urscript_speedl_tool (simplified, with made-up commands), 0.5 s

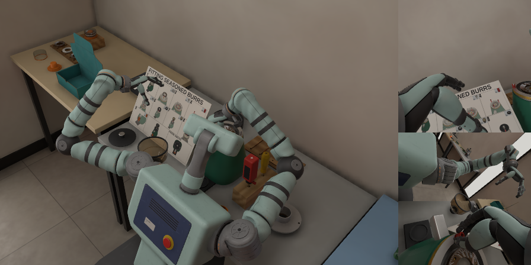R 67 959 1094, 0 100 0, -96 0 27, 6, tips 12 29 104, 20 46 105, 6 48 106. L -170 862 1225, 62 78 -3, -51 37 -78, 81, tips 13 10 103, 18 -89 104, 3 -89 105. Base. Camera 1193, 1 66 76, 100 -1 0

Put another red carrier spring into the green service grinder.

right: speedl(in_tool([0.001, 0.001, 0.017, 0.00, 0.00, 0.00]), a=5)
right: rq_move(255)
right: set_thumb([0.003, -0.002, 0.002])
right: set_index([0.000, 0.000, 0.000])
right: set_middle([0.000, 0.000, 0.000])
left: speedl(in_tool([0.000, 0.000, 0.000, 0.00, 0.00, 0.00]), a=5)
left: rq_move(0)
left: set_thumb([0.000, 0.000, 0.000])
left: set_index([0.000, 0.000, 0.000])
left: set_middle([0.000, 0.000, 0.000])
set_base([0.000, 0.000, 0.000])
